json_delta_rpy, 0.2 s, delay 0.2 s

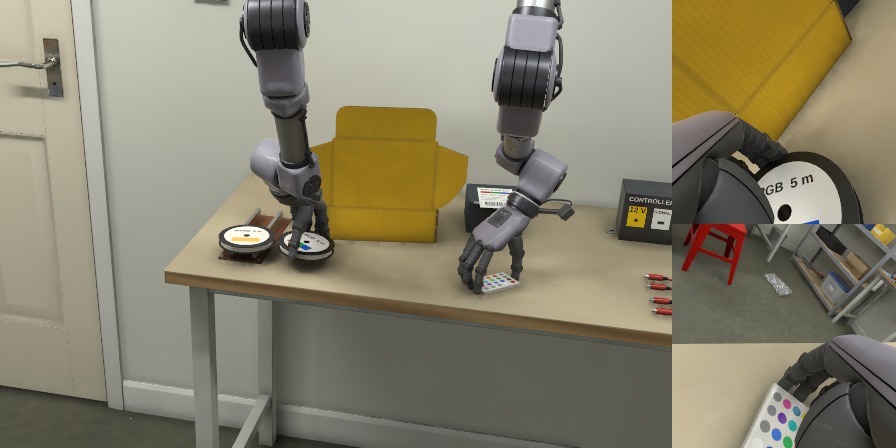R -10 -196 14, -1 0 -100, -67 75 1, 81, tips 15 -1 124, 25 94 126, 5 94 125, -15 94 122, -37 89 109. L 4 172 42, 0 0 -100, -97 24 0, 96, tips 15 18 120, 26 -104 125, 5 -103 125, -15 -97 122, -38 -94 107. Base. Camera -1557 -214 777, 90 19 -40, 22 -98 3

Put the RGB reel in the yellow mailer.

{"right": {"position": {"x": -0.9, "y": -7.1, "z": 23.6}, "rotation": {"roll": 0.2, "pitch": -0.5, "yaw": -0.5}, "grip": 0.69}, "left": {"position": {"x": -0.1, "y": 17.0, "z": 18.3}, "rotation": {"roll": -1.4, "pitch": -2.0, "yaw": -7.7}, "grip": 0.95}}
